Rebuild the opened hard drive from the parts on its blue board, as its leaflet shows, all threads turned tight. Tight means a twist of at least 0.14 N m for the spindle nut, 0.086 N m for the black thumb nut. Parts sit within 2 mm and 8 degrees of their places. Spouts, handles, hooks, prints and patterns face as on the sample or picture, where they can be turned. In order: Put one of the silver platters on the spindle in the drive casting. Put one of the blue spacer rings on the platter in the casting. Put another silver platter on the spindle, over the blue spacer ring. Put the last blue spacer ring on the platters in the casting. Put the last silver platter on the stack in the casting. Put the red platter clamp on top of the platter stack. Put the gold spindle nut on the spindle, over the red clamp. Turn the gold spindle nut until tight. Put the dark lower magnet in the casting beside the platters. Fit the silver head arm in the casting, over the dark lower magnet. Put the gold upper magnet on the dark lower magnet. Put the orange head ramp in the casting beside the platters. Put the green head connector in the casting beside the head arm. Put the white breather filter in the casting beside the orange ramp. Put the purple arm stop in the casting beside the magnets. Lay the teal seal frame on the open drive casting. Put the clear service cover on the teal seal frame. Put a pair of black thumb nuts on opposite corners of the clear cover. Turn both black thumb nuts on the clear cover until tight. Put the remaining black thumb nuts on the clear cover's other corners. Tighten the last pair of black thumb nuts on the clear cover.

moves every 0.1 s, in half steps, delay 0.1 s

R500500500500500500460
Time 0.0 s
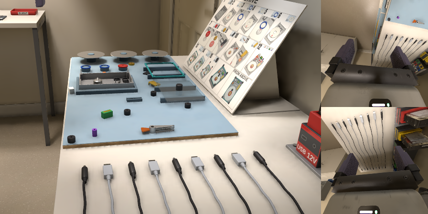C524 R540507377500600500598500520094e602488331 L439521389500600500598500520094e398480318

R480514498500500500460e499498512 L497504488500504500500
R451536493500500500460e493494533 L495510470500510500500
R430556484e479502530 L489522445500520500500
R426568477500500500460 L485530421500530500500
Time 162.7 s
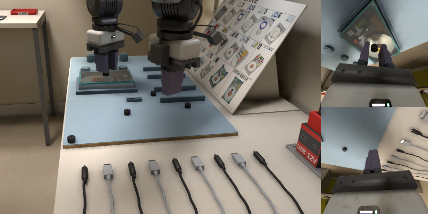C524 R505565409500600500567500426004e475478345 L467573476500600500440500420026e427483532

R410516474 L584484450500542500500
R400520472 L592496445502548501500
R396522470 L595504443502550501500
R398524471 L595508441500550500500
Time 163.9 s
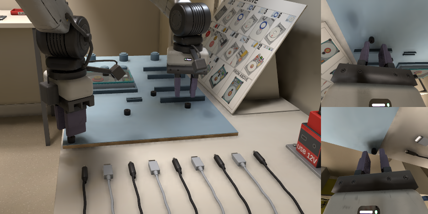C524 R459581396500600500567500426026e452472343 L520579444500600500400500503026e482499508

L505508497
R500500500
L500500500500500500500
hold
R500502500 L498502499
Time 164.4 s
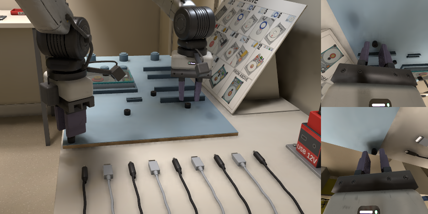C524 R459581396500600500567500426026e452472343 L521581443500600500400500505026e483499507

R498516499 L498514499
R498528499 L498528499
R498526499 L499528502
R500518500 L500518500
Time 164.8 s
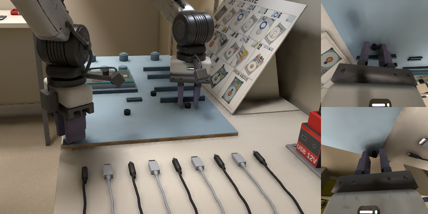C524 R459585396500600500567500426026e452474346 L520585443500600500400500505026e485498505

hold
hold
L500500500
hold
R498500499501500498474 L500500500500500500474
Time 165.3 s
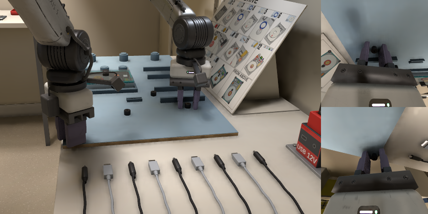C524 R459586396500600500567500426026e452475346 L520586443500600500400500505026e485498504

L500500500
R500500500500500500500
hold
hold
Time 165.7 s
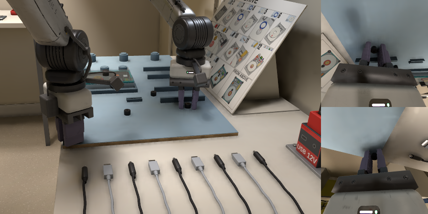C524 R459586396500600500567500426015e452475346 L520586443500600500400500505015e485498504

hold
R499498502 L500498500
R499486504500498500500 L498486501500498500500
R497474510500490500500 L493472508500492500500
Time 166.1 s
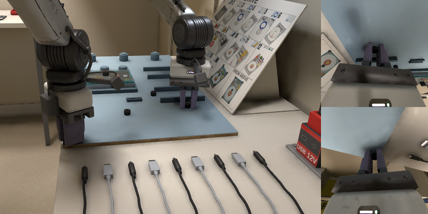C524 R459585396500600500567500426015e452474346 L520585443500600500400500505014e484499505

R495468530500468500500 L474464530500474500500
R492470552500446500500 L455464553500452500500
R490474572500430500500 L438470573500436500500
R488478580500422500500e532532526 L434478580502428501500
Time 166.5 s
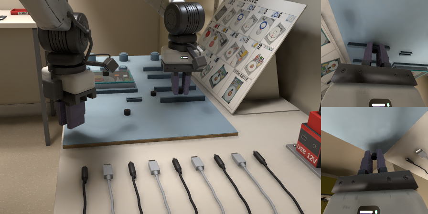C524 R458578406500600500589500454015e455476347 L512577453500600500404500474014e469500516

R490482581500418500500e538538534 L431484581502426501500
R490486581500418500500 L431486581500426500500
R488490582499418502500 L429490583500426500500
R488492582499418502500 L429492583500424500500
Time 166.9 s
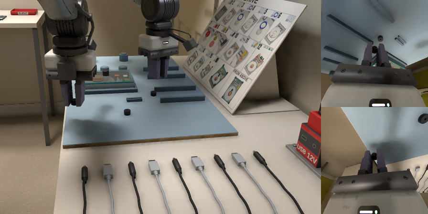C524 R455575423500600500599500514015e462484355 L497574470500600500432499427014e446494525

R490492581502418501500 L431494581502424501500
R488492580502418501500 L432496580502428501500
R488494580500418500500e545538570 L442500568501438498500
R490496581500418500500 L454504555501450498500
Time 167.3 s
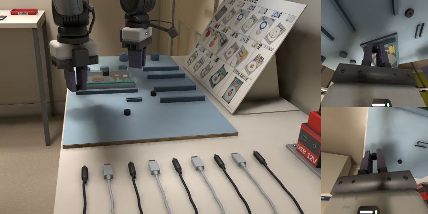C524 R452574441500600500573500568015e470493369 L483573487500600500478500403014e427484529

R492498581500418500500 L471506535500466500500
R489498578500420500500 L484504518500482500500
R490500568500430500500 L493502508500492500500
R494502553500446500500
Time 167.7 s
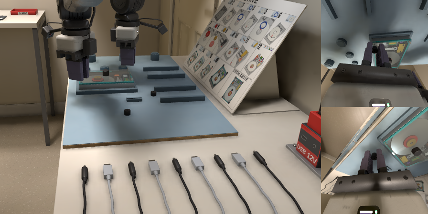C524 R450573457500600500524500597015e479498386 L478574493500600500495500400014e422481529

R496504534500464500500
R497504518500480500500
R498504508499492502500
hold
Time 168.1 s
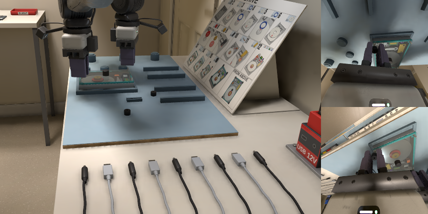C524 R450574462500600500506500600015e481499392 L478574492500600500495500400014e422481529

R502500501500500500500
hold
hold
hold
R500504500 L500506500
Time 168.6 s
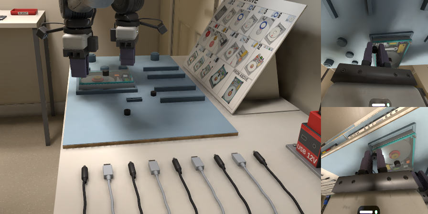C524 R450574462500600500505500600015e481499393 L478574492500600500495500400014e422481529

R500510500 L500510500
R500512500 L500512500
R500510500 L500510500
R500510500 L498510499
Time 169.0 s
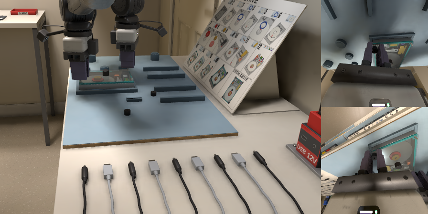C524 R450577462500600500505500600015e481500393 L478576492500600500495500400014e423482529

R500508500 L500508500
L500506500
R498502499
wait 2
R498502499500544500500 L500502500500546500500
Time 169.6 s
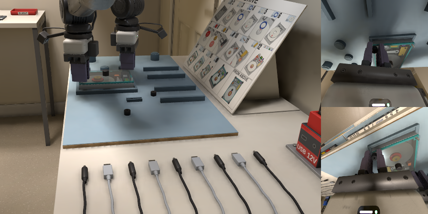C524 R450577462500600500506500600015e481499394 L478577492500600500495500400014e424482528

R498502501500590500500 L500502500500590500500
R498502501500610500500e434494482 L500502500500610500500
R499502502500610500500 L500502500500610500500
R499502502500610500500 L500502500500612500500
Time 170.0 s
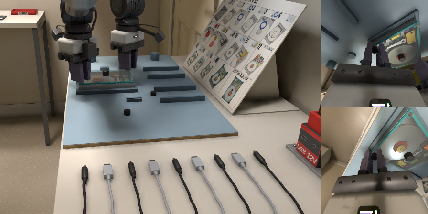C524 R450577462500600500570500572015e468498390 L478577492500600500430500428014e434486544

R499502502500612500500 L500502500500612500500
R499502502500612500500 L500502500500610500500
R499502502500612500500 L500502500500610500500
R499502502500612500500e435484507 L500502500500612500500
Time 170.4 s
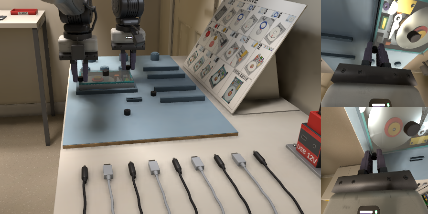C524 R450577462500600500600500499015e452495389 L478577492500600500400500501014e449489556

R501502502500610500500 L500502500500612500500
R501502502500610500500 L500502500500610500500
R501502502500612500500 L500502500500610500500
R501502502500612500500 L500502500500612500500
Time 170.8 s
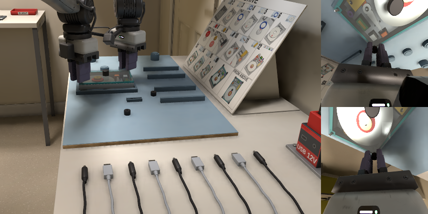C524 R450577462500600500568500426015e438491392 L478577492500600500432499574014e465491562

R502502501500612500500e443474531 L500502500500612500500
R502502501500612500500 L500502500498610499500
R502502501500610500500 L500502500498610499500
R502502501500610500500 L499502502500610500500
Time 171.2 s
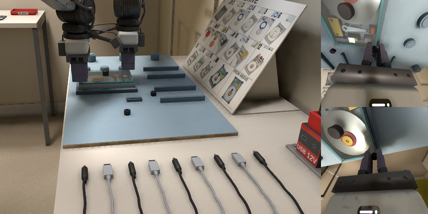C524 R449577462500600500493500400015e425484400 L478577492500600500507500600014e481491563

R502502501500612500500e454468549 L499502502500610500500
R502502501500612500500 L499502502500610500500
R502502499500610500500 L499502502500610500500
R502502499500610500500 L499502502500610500500
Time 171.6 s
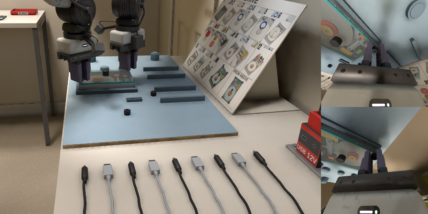C524 R450577462500600500422500437015e416477411 L479577492500600500577500564014e496490561

R502502499500602500500e472468563 L499502502499604502500
R501502498500564500500 L499502502502566501500
R501502498500524500500 L499502502502524501500
hold
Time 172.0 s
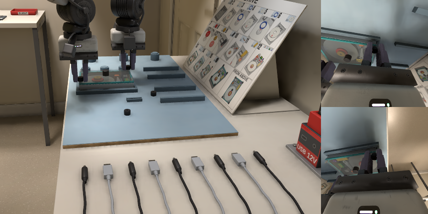C524 R450577463500600500402500482015e412472420 L479577492500600500598500519014e506490557

hold
R501502498500498500510 L499502502500498500510
R501502498500498500507 L499502502500498500507
hold
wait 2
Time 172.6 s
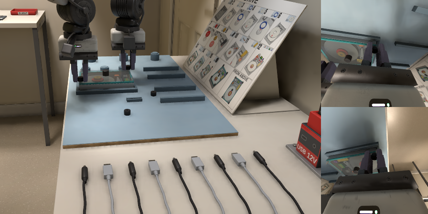C524 R450578462500600500402500482022e412472420 L478577492500600500598500519021e506490557

hold
R502500501500490500500 L501500498500492500500
R502500501500452500500 L501500498500454500500
R500500500500412500500e526532443 L498500499500412500500
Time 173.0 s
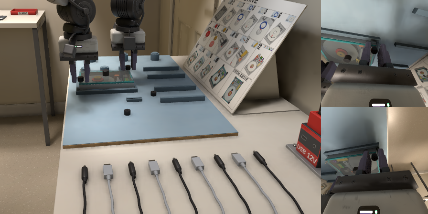C524 R450578462500600500405500468022e413474418 L479578492500600500595500532021e503490558

R498500499500394500500 L498500501500392500500
R498500499500390500500 L500500500500390500500
R500500500500388500500e548538439 L502500501500390500500
R500500500500388500500 L500500500501390498500
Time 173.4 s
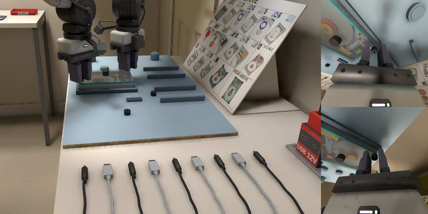C524 R450578462501600500458500409022e421481404 L478577492499600500542500591021e488491563

R500500500499390502500 L498500499501388498500
R500500500501390502500e558534455 L498500499500388500500
R502500501502390501500 L500500500500390500500
R502500499500390500500 L503500497501390498500
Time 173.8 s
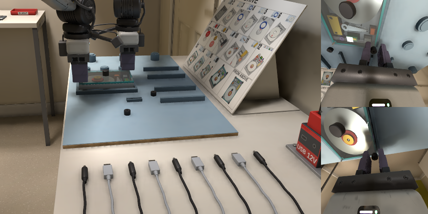C524 R450578462500600500538500408022e433488395 L478578493500600500462500592021e472491563

R499500502500390500500e566528474 L499500498501390498500
R498502501500390500500 L498500501500390500500
R500502500500388500500 L500500500500390500500
R500500500500388500500 L501500498500388500500
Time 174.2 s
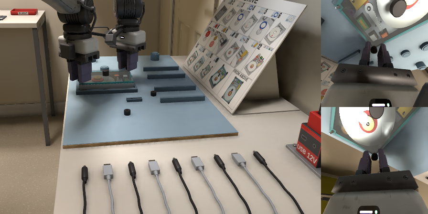C524 R450578462501600500594499465022e447494390 L478577492499600500406499535021e457490559

R502498501500390500500 L501500498501388498500
R500500500499390502500e575518496 L500500500501390498500
R500500500499390502500 L500500500500390500500
R502500501500390500500 L500500500500390500500
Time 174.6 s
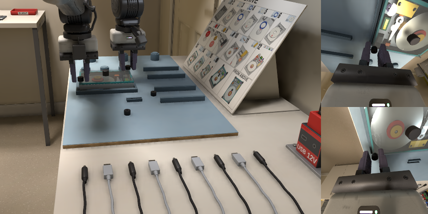C524 R450578462500600500589500545022e462498389 L478578492500600500411500454021e441488550

R500500500500390500500 L501500498501390498500
R500500500500390500500 L500500500500390500500
R502500501500388500500e577506521 L500500500500390500500
R502500501499396502500 L500500500502398501500
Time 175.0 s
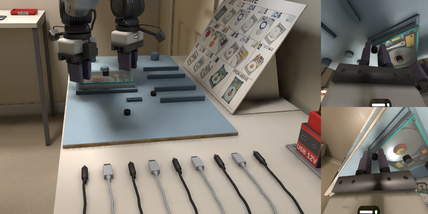C524 R450577462501600500527500596022e477499392 L478578492500600500473500404021e427484535

R500500500499436502500 L500500500502436501500
R498500499500478500500 L500500500500476500500
hold
R499498502500500500500
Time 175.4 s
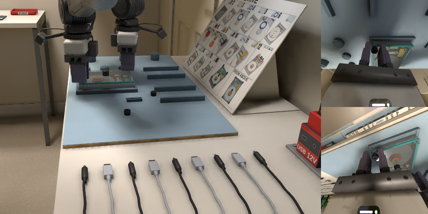C524 R450578462501600500498500600022e482500394 L478578493499600500502500400021e424482528

hold
hold
hold
R500500500500500500479 L500500500500500500478
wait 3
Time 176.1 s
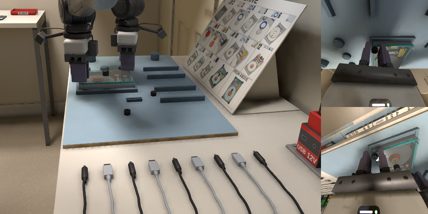C524 R450577462500600500498500600016e482500394 L478578492500600500502500400021e424482528

hold
hold
R500500500500526500500 L500500500500526500500
R500500500500570500500 L500500500500570500500
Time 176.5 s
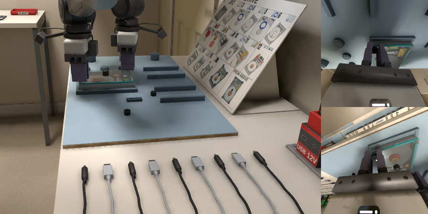C524 R450577462500600500500500600015e481500394 L478578492500600500500500400015e424482529

R500500500502600501500 L500500500500600500500
R499500502502610501500 L500500500500610500500
R499500502500610500500e433492486 L500500500500610500500
R500500500500610500500 L500500500500610500500
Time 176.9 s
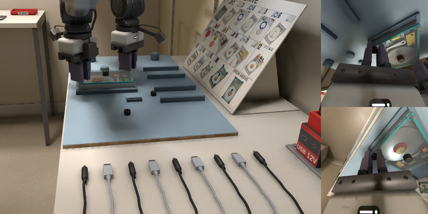C524 R450577462500600500566500575015e467498389 L478578492500600500434500425014e436486546

R500500500500612500500 L500500500500610500500
R500500500500612500500 L500500500500612500500
R500500500500612500500 L500500500500612500500
R500500500500612500500e435482507 L500500500500610500500
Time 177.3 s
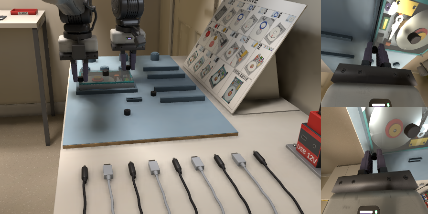C524 R450577462500600500600500502015e451495389 L478578492500600501400500498014e451489557

R500500500500612500500 L500500500500610500500
R500500500500610500500 L500500500499610502500
R500500500500610500500 L500500500499610502500
R502500501500610500500 L500500500500610500500
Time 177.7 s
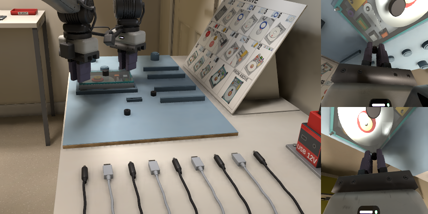C524 R450577462500600500570500428015e437490393 L478578492500600500430500572014e467491562

R502500501500612500500e443474531 L500500500500612500500
R502502501500612500500 L500500500500612500500
R502502501500610500500 L500500500500610500500
R502502501500610500500 L500500500499610502500
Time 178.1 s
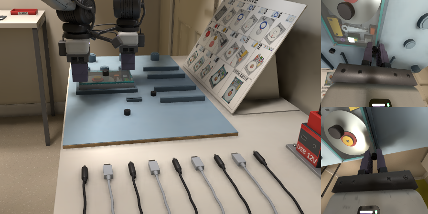C524 R450577462500600500494500400015e424484401 L478578492500600500506500600014e483491563

R502502501500610500500e455466551 L500500500499610502500
R502502501500610500500 L500500500500610500500
R502502501500610500500 L500500500500610500500
R502502501500612500500e467464565 L500500500500610500500
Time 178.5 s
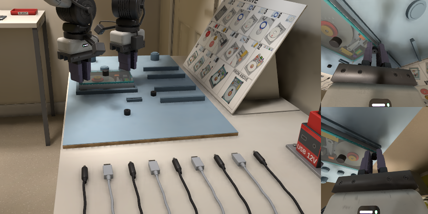C524 R450577462500600500423500436015e415476413 L478578492500600500577500564014e499490560

R500502500500588500500 L499500502500586500500
R500502500500542500500 L499500502500544500500
hold
hold
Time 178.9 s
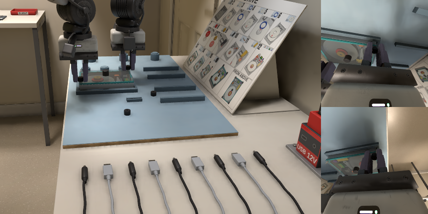C524 R450577462500600500402500482015e412472420 L478578492500600500598500518014e506490557

R500502500500498500510 L499500502500498500510
R500502500500498500507 L499500502500498500507
hold
hold
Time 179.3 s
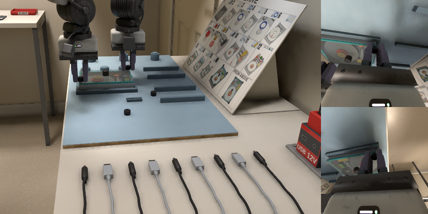C524 R450578462500600500402500482021e412472420 L478578493500600500598500518024e506490557

R501500502500492500500 L501500498500490500500
R501498502500456500500 L501500498500454500500
R501498502500416500500e523530444 L501500498500416500500
R500500500500396500500 L498500499500398500500
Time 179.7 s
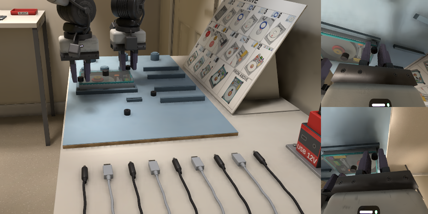C524 R450577462500600500412500452022e414475414 L478578492500600500587500548021e500490560

R501502498500394500500 L501500498500396500500
R500500500502396501500e543536440 L500500500501396498500
R499500502502396501500 L500500500501394498500
R500500500500394500500 L500500500500394500500
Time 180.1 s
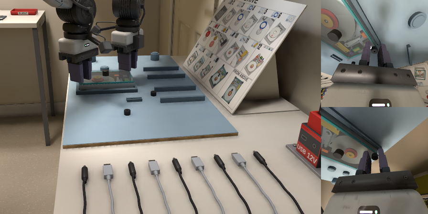C524 R450577462500600500472500404022e423483402 L478578492500600500528500596021e485491563

R500500500500394500500e555532456 L501500502500394500500
R500500500500394500500 L500500500500396500500
R501502498500396500500 L499500498501396498500
R499500502499396502500 L501500498501394498500
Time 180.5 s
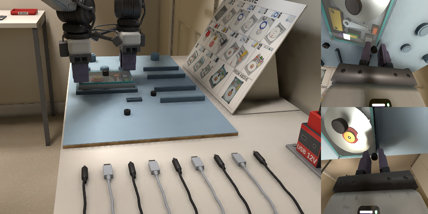C524 R450577462501600500548500412022e435489394 L478578492500600500452500588021e471491563

R500500500499396502500e564526476 L500500500500394500500
R501500502502394501500 L500500500500396500500
R501502498500394500500 L501500498501396498500
R498500499500394500500 L498500499501394498500
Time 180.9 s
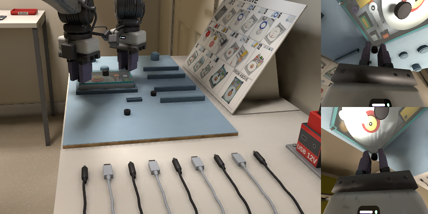C524 R450578462500600500596500472022e448494389 L479578492500600500404500528021e456490559

R500500500500396500500e569518494 L500500500500394500500
R502500501500396500500 L500500500500396500500
R502500501500394500500 L502500499500396500500
R498500501499394502500 L498500499500396500500
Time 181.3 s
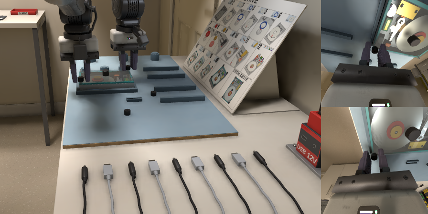C524 R450578462501600500588499548022e462498389 L479578492500600500412500452021e441487550

R500500500500396500500 L500500500501394498500
R502500501500396500500e573508516 L500500500501394498500
R500500500500402500500 L501500498500402500500
R502500501500438500500 L500500500502440501500
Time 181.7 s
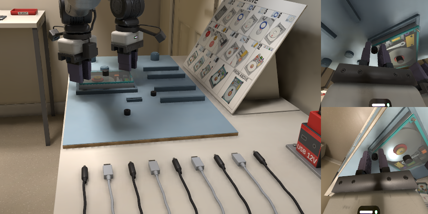C524 R450578462501600500530500595022e477499392 L478578492500600500471500404021e428484536

R500500500499478502500 L500500500502478501500
hold
hold
R500500500500500500478 L500500500498502499478
